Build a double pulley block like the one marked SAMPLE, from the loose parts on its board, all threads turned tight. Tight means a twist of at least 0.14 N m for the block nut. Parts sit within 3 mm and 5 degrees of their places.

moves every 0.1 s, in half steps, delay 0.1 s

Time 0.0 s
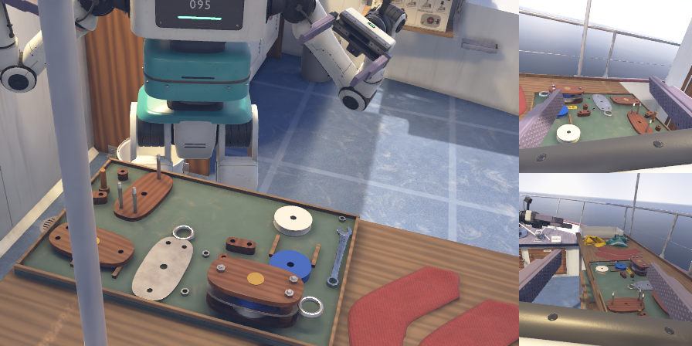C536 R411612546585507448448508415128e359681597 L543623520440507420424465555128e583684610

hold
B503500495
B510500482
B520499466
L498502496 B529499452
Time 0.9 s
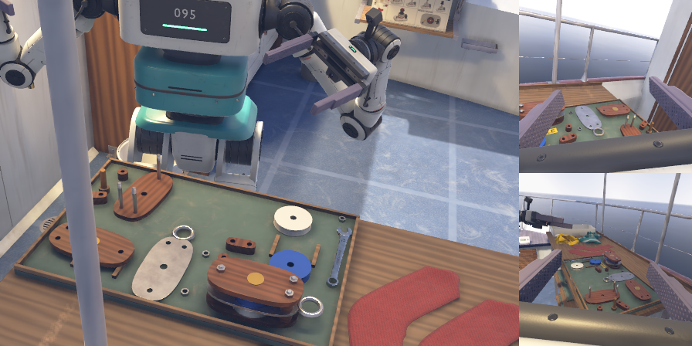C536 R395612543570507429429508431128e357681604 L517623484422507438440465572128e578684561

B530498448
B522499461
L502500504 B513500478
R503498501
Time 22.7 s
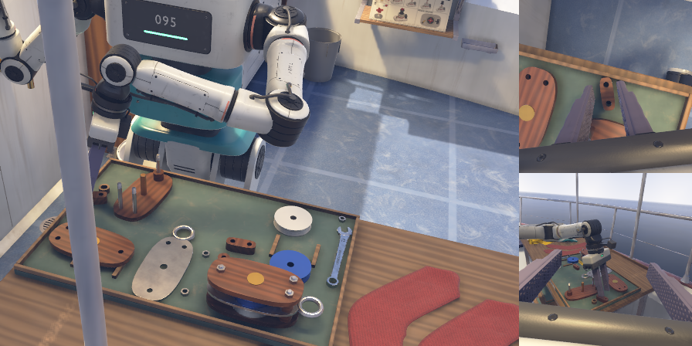C536 R387612542561507421421508440128e357681608 L428684482471596497489500599034e520638482

L493526499
L496512500
L500504500
hold
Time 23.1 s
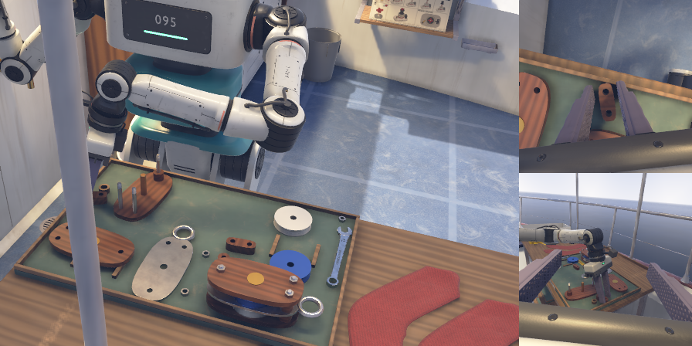C536 R387612542561507421421508440128e357681608 L426689482471596497490500599034e520640483

L500500500500500500478
hold
hold
hold
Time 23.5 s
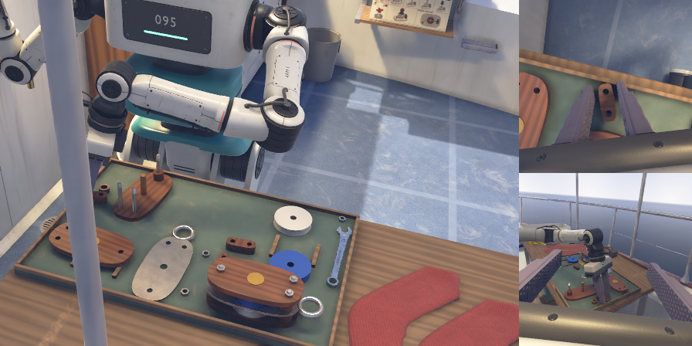C536 R387612542561507421421508440128e357681608 L426689482471596497490500599023e519640483

hold
hold
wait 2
L500480500
L502456499500504500500
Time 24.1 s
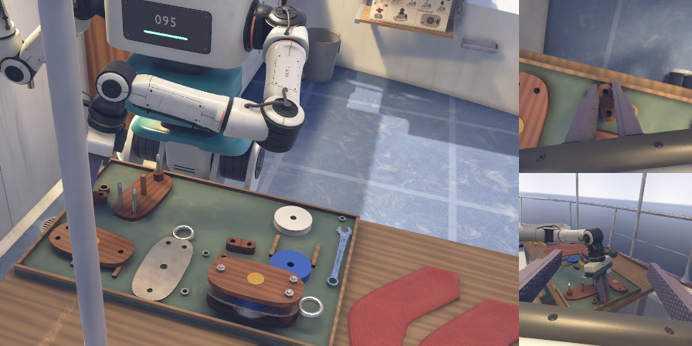C536 R387612542561507421421508440128e357681608 L426687482471596497490500599021e519639483

L506438499500518500500
L514430498499530498500
L531432491499534498500
L546442485502536499500
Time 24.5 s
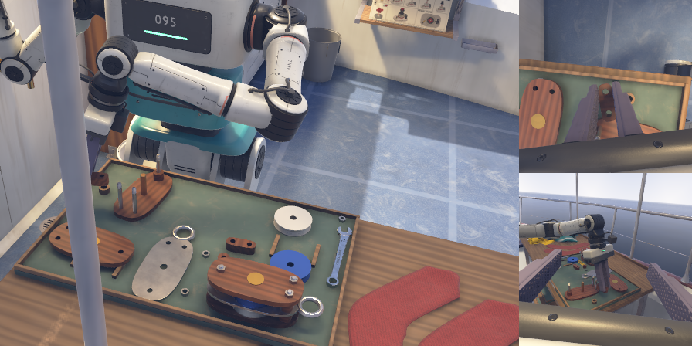C536 R387612542561507421421508440128e357681608 L430672481471596502509501600021e521631481

L559462479502536499500
L564482477500534500500
L555496481500528500500
L539502485502520499500
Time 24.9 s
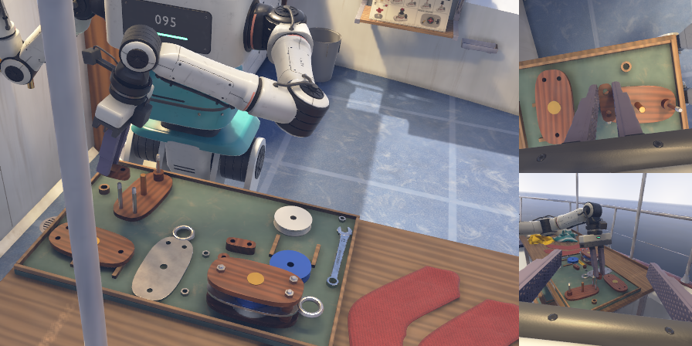C536 R387612542561507421421508440128e357681608 L443667477472596510534500594021e531630482

L520502491
L506502498
hold
hold
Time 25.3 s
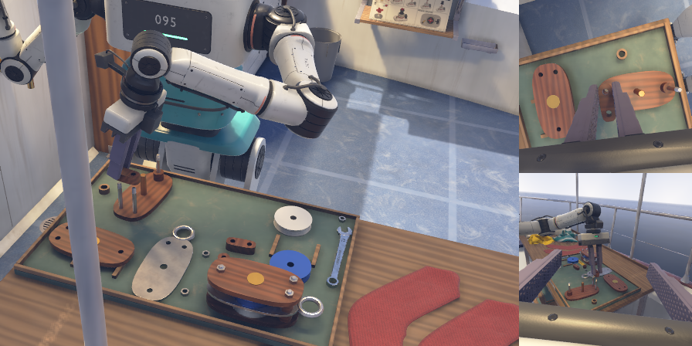C536 R387612542561507421421508440128e357681608 L445667476473596512538499593021e532631482

L500508500500502500500
L500516500
L500518500
L499514503
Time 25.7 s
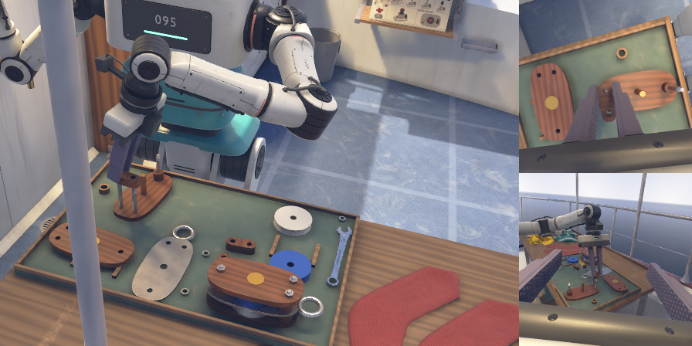C536 R387612542561507421421508440128e357681608 L445670476473596512539499592021e533632482

L498512501
L500512500
L500516500
L500518500
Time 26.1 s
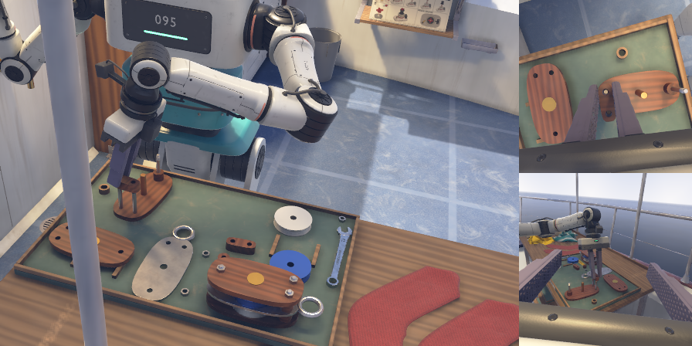C536 R387612542561507421421508440128e357681608 L445673476473596512538499592021e533633482

L500520500
L500520500
L500522500
L500526500
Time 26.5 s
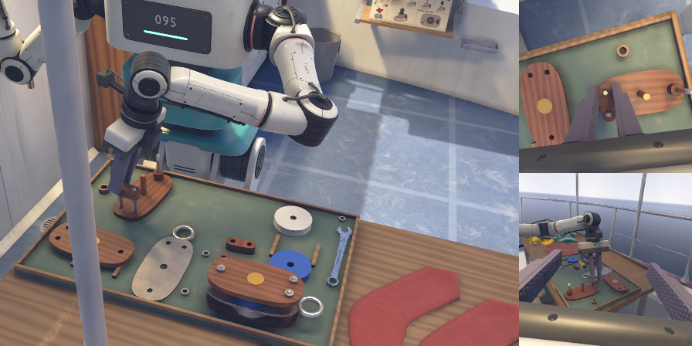C536 R387612542561507421421508440128e357681608 L445678476473596512539499592021e534636482

L500532500
L500536500
L500532500
L502522499
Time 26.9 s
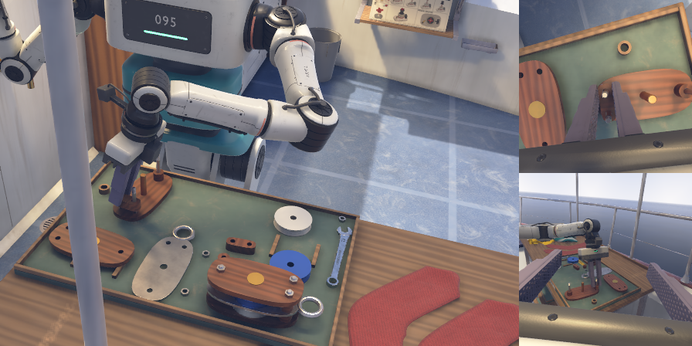C536 R387612542561507421421508440128e357681608 L445685476473596512539499592021e535640483

L500510500
hold
hold
L500502500500500500513
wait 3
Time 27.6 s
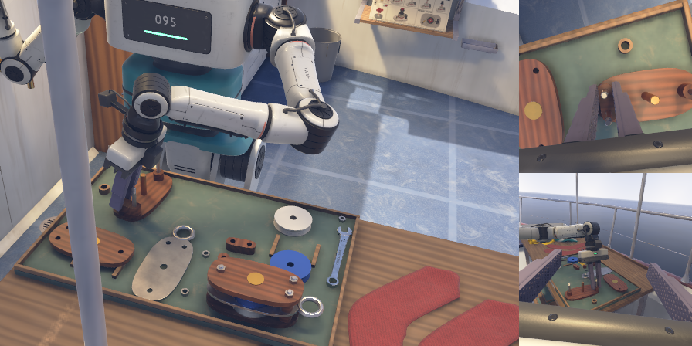C536 R387612542561507421421508440128e357681608 L445686476473596512538500592021e535640483

hold
hold
L500488500
L500468500
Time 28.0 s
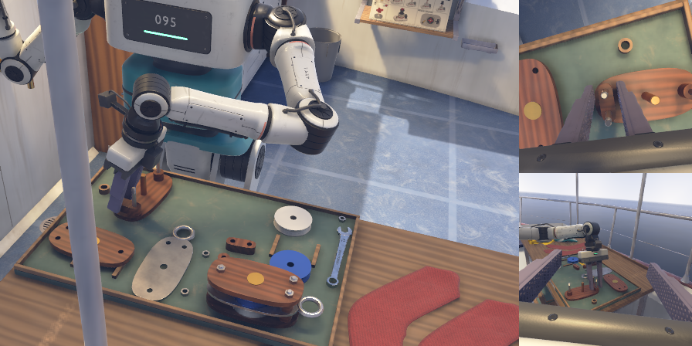C536 R387612542561507421421508440128e357681608 L445686476473596512538499592034e535640483

L502446499500498500540
L508428499499494498540
L529434501499484498540
L556456500500472496540
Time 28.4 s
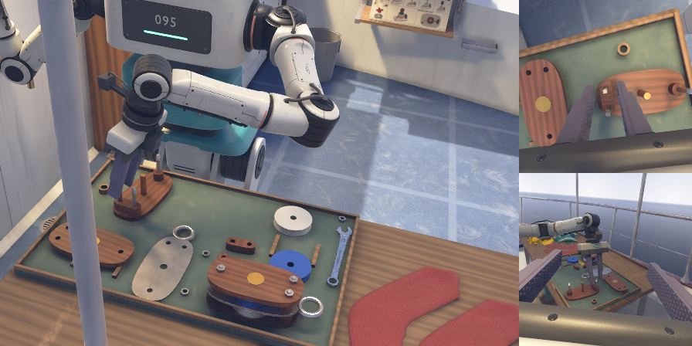C536 R387612542561507421421508440128e357681608 L447674476473596510535500594034e536633482

L576480500502466495540
L581492500500466496540
L582498500500466496520
L582502500500464496500
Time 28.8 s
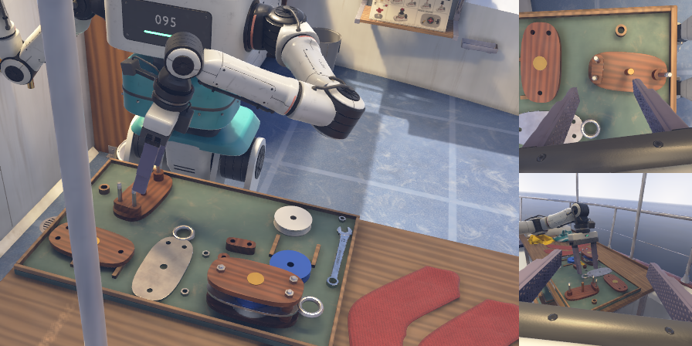C536 R387612542561507421421508440128e357681608 L463669476474597503510499600090e552632486

L583506501500464496500
L583506501500466496500
L582508500499466498500
L582508500499466498500
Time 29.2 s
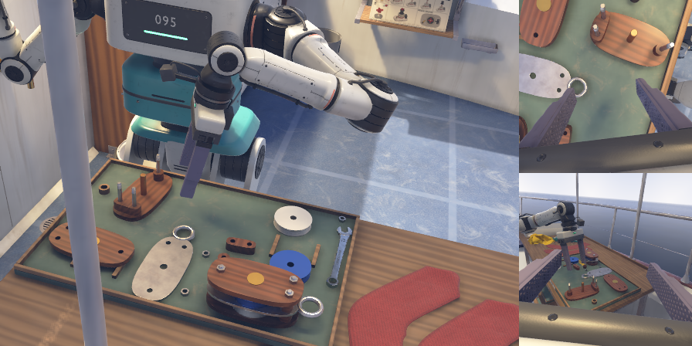C536 R387612542561507421421508440128e357681608 L482670476477597496482500598090e569631496

L582510500499466498500
L581510500500464500500
L581510500498464501500
L582512500498466501500
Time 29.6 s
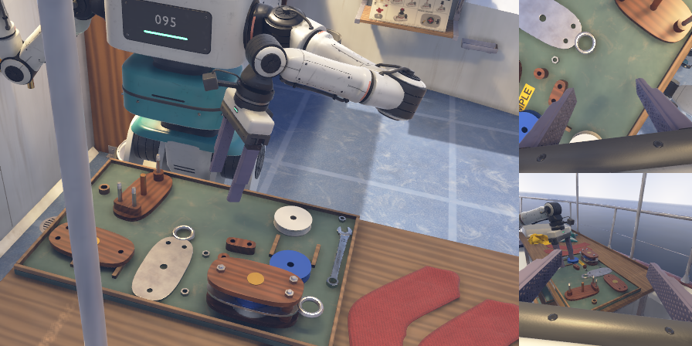C536 R387612542561507421421508440128e357681608 L500672476478597489456500590090e584630510

L582512500498466501500
L581512500499464503500
L581514500497464503500
L581514500497466503500
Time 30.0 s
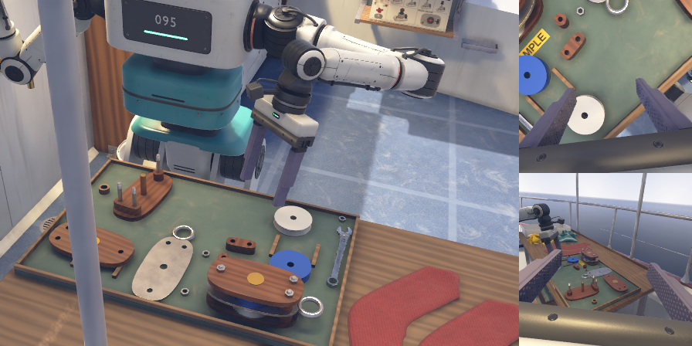C536 R387612542561507421421508440128e357681608 L519675476481596482433501574090e596625529

L570512501499472503500
L552508500499478503500
L532506499499486503500
hold
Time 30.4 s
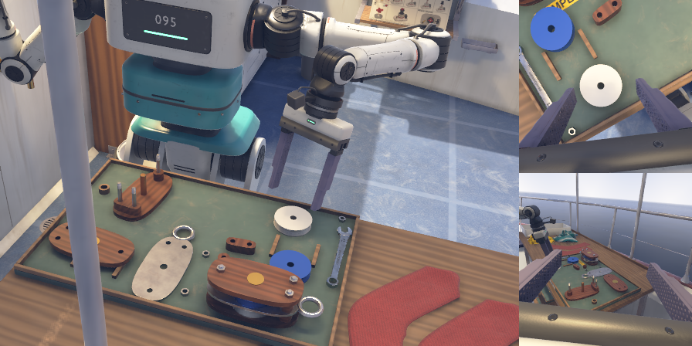C536 R387612542561507421421508440128e357681608 L533677476482596476420500559090e600620543

L502500499
hold
hold
L496518495499488498500
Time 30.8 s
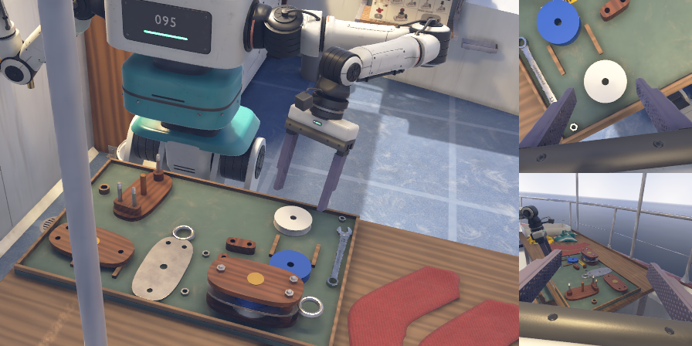C536 R387612542561507421421508440128e357681608 L533678476482595476419500559090e600620544

L491538493499478498500
L491548489500478500500
L493548488500482500500
L496538491500488500500
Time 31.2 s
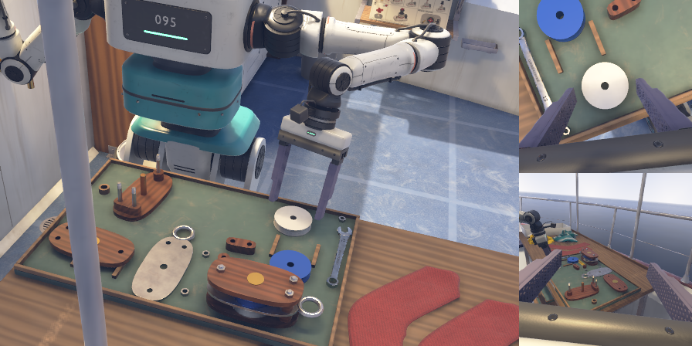C536 R387612542561507421421508440128e357681608 L532686474486596474411500546090e599622539

L497526493
L498514496
hold
hold
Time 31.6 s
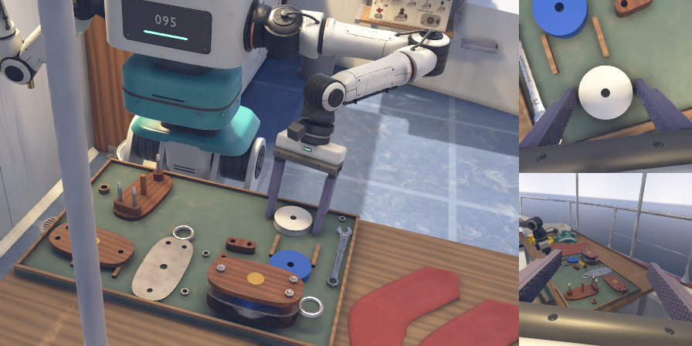C536 R387612542561507421421508440128e357681608 L531691473487596473410500543090e599623537

L500498500500500500476
hold
hold
hold
hold
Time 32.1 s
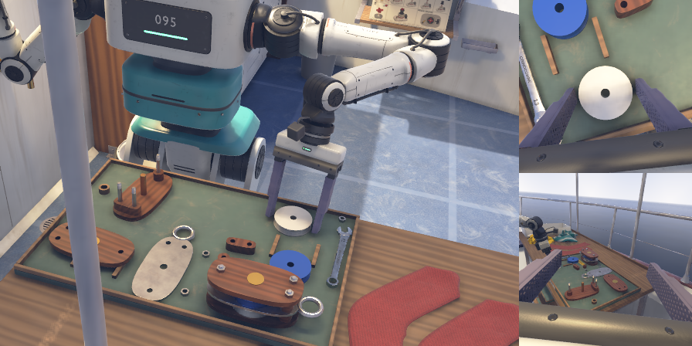C536 R387612542561507421421508440128e357681608 L531691473487596473410500543075e599623537

hold
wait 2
L494486501500502500500
L484470503500504500500
L458464509500508500500
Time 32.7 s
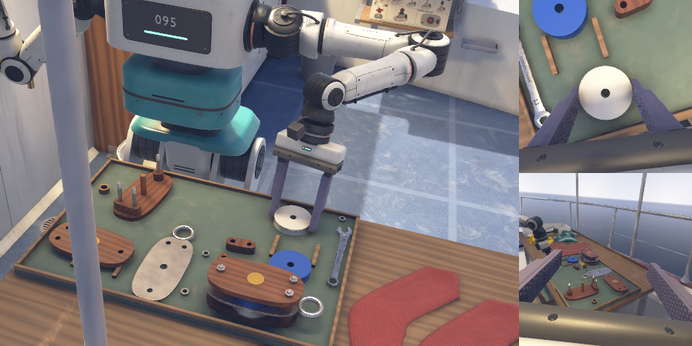C536 R387612542561507421421508440128e357681608 L530689473487596474410500544074e598623536

L432468514500512500500
L414472517502516499500
L407474516502516499500e454530409
L405476517500516500500e446520410
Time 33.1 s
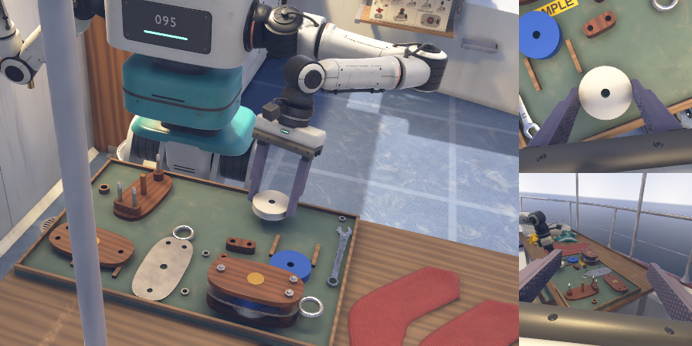C536 R387612542561507421421508440128e357681608 L514682476485596476415500553074e591629520

L404476519500516500500e436516410
L404478519501516502500e425512415
L403480517501518502500
L404482519500518500500
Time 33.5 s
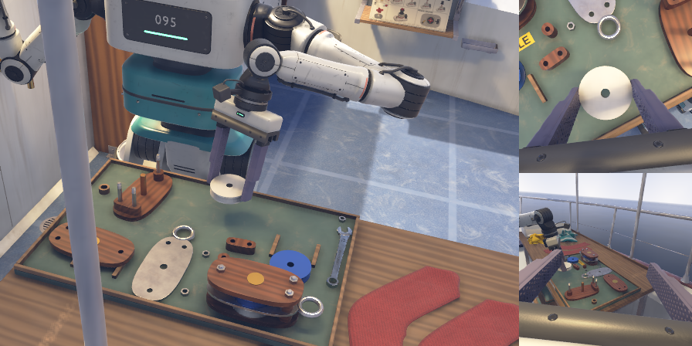C536 R387612542561507421421508440128e357681608 L493677480482596478422500563074e575632500

L404482519500516500500
L402480520499516503500
L404480519499516503500
L412484518501516502500
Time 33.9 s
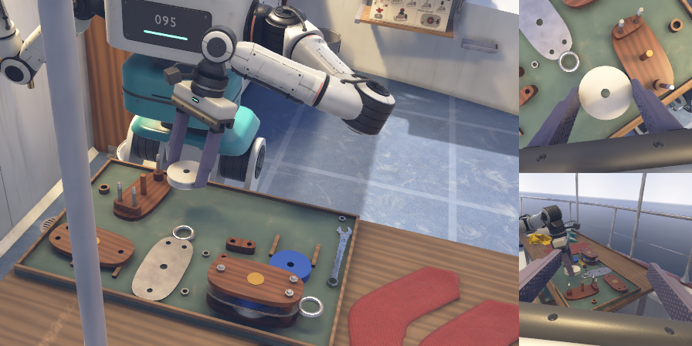C536 R387612542561507421421508440128e357681608 L471672485479596480431500573074e553632487

L424486515501514502500
L442490512499510503500
L462492508499506503500
L482496503
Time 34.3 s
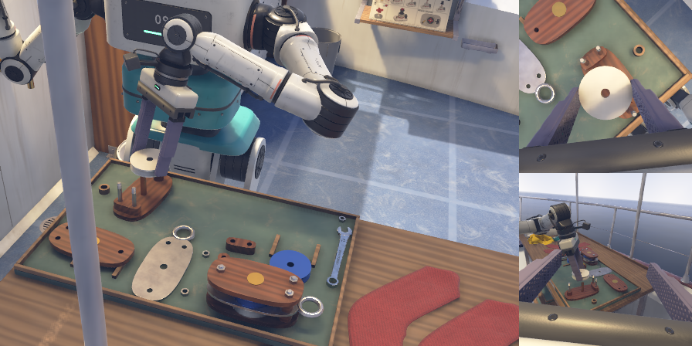C536 R387612542561507421421508440128e357681608 L456670488477596482438500579074e540631483

L494498501
hold
hold
L502510499499500498500
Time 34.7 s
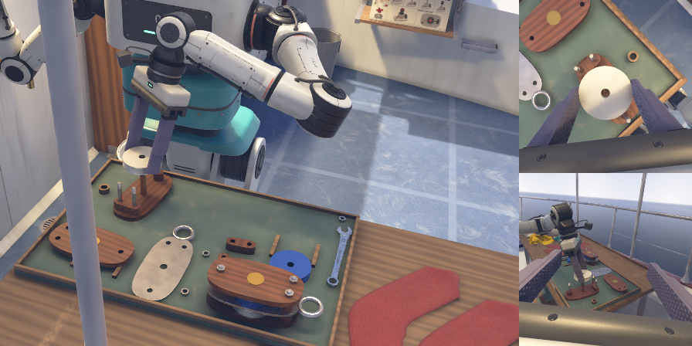C536 R387612542561507421421508440128e357681608 L455669488477596482438500579074e539631483

L503522501
L501524502
L500520500
L500516500
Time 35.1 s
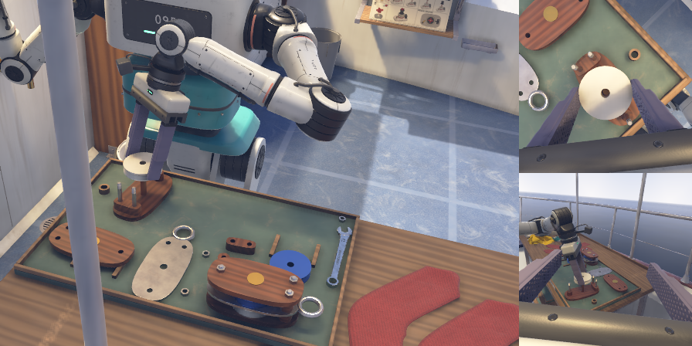C536 R387612542561507421421508440128e357681608 L455674488477596482438500579074e539633483

L500514500
L500512500
L500510500
L500512500
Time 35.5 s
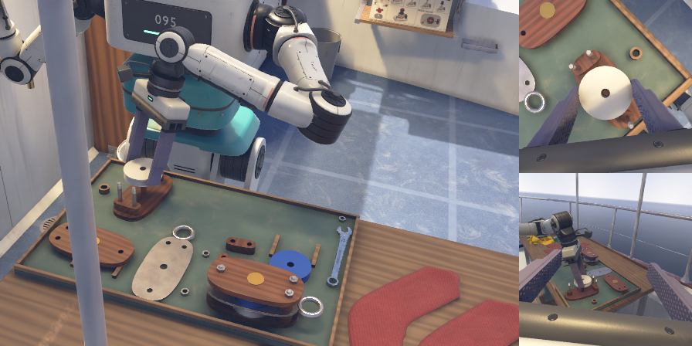C536 R387612542561507421421508440128e357681608 L455677488477596482438500579074e540635483

L500514500
L500516500
L500518500
L500518500
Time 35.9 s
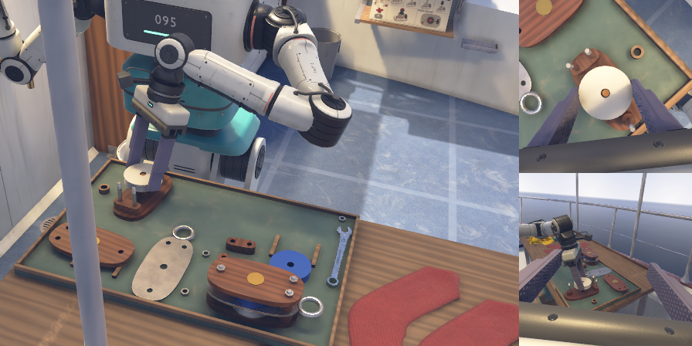C536 R387612542561507421421508440128e357681608 L455681488477596482438500579074e540637484

L500518500
L500522500
L500528500
L500524500
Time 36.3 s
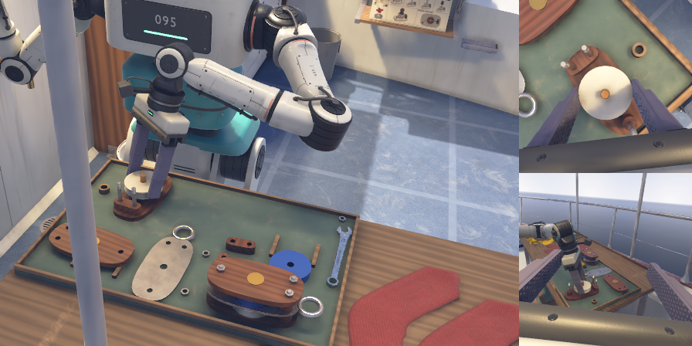C536 R387612542561507421421508440128e357681608 L455686488477596482438500579074e541639484

L500518500
hold
hold
L500502500501500497514
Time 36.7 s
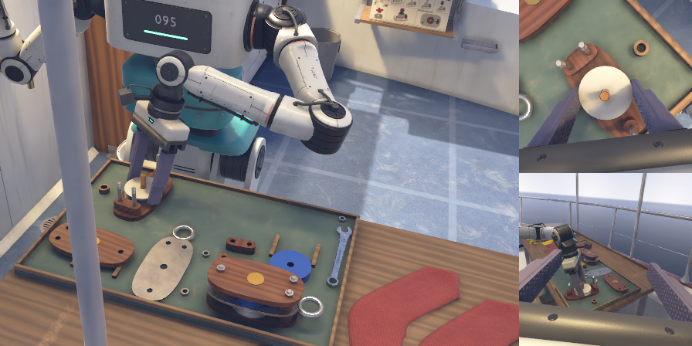C536 R387612542561507421421508440128e357681608 L455688488477596482438500579074e542641485

hold
L500502500500500500500
hold
hold
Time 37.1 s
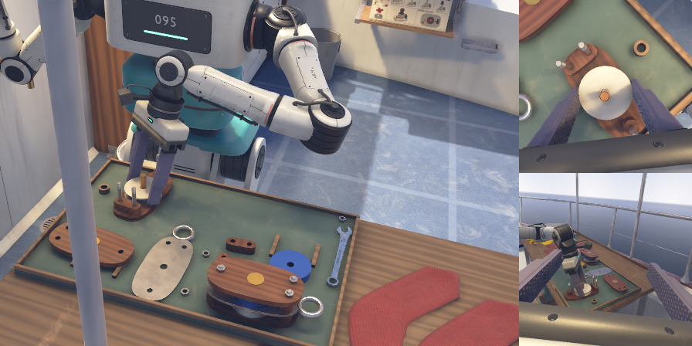C536 R387612542561507421421508440128e357681608 L455688488477596482438500579088e542641485

hold
L500498500
L500482500
L501460497
L507446482506490498500
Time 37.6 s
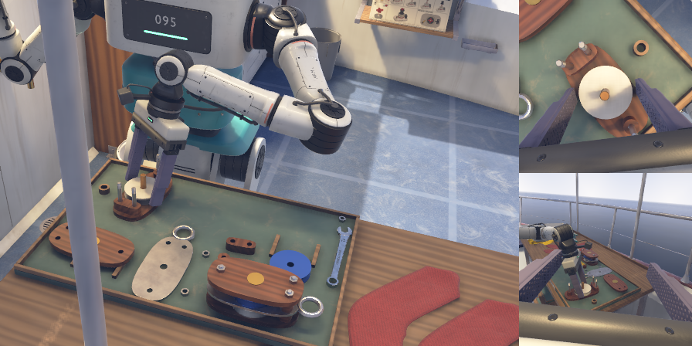C536 R387612542561507421421508440128e357681608 L455686488478596482438500579088e541638484

L516440461511478495500
L523452438515472494500
L532470421514470492500
L535486413514468492500e504474498
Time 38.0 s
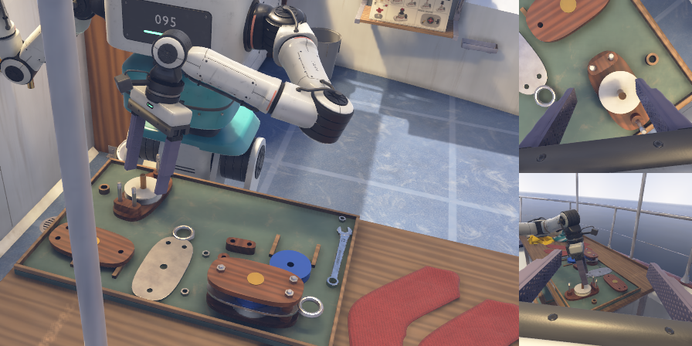C536 R387612542561507421421508440128e357681608 L459674477484598487426496567088e541632483

L536494411514468492500e508460499
L535498409511468491500e499466498
L535502409509468490500
L532512417509470490500
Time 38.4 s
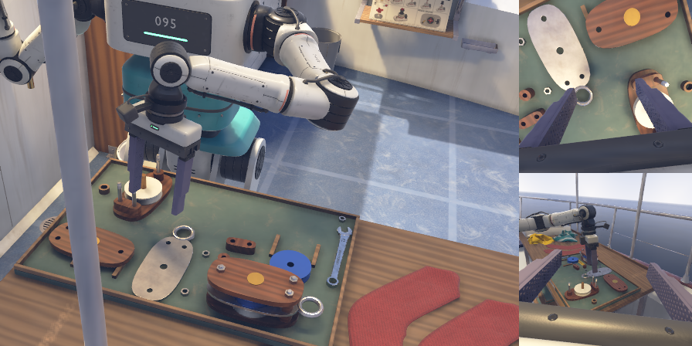C536 R387612542561507421421508440128e356681608 L467673457493600495412496547088e540626483

L528518427507474491500
L521522448505480491500
L513522469502486495500
L504514485
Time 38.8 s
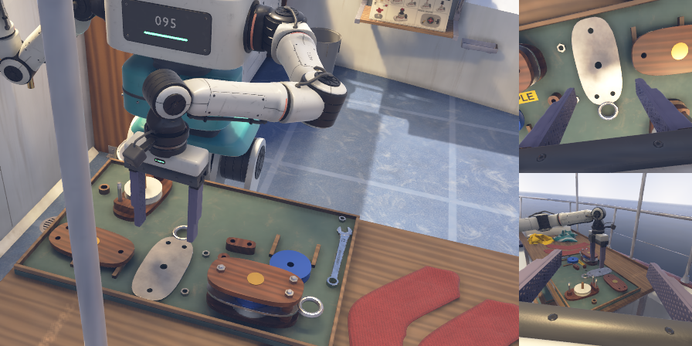C536 R387612542561507421421508440128e356681608 L473677443499600501404499530088e535626482

L500506496499498498500
hold
L500500500
L500502500
